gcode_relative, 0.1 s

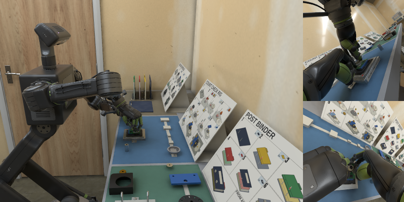R 430 -58 44, 7 -3 -100, 93 -37 7, 0, tips 5 44 120, 32 58 125, 6 53 122, -10 43 56, -22 42 51. L 428 -22 34, 44 -62 -65, -37 54 -76, 0, tips 21 -44 80, 17 -51 125, 6 -43 75, -10 -40 66, -22 -39 60. Base. Camera 446 -1166 565, 6 95 -32, 100 -6 1

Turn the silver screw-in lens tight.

T1 M100 (thumb) -1.2 -5.7 5.3
T1 M100 (index) 0.3 2.5 1.1
T1 M100 (middle) 0.2 3.9 1.9
T1 M100 (ring) 0.1 -0.6 1.1
